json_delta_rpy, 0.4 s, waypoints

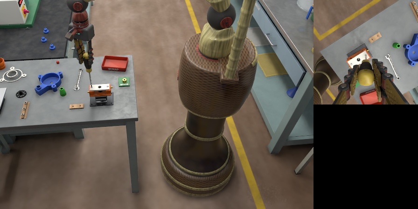R 623 200 1123, 3 2 -100, 95 -31 2, 31. Base. Camera 232 1213 1974, 5 -67 -74, -100 -9 2

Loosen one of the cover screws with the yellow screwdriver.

{"arm": {"position": {"x": -4.6, "y": -1.1, "z": -4.8}, "rotation": {"roll": -0.8, "pitch": 0.6, "yaw": 57.6}, "grip": 0.00}, "base": {"forward": 0.0, "left": -0.1, "turn_left": 0.0}}
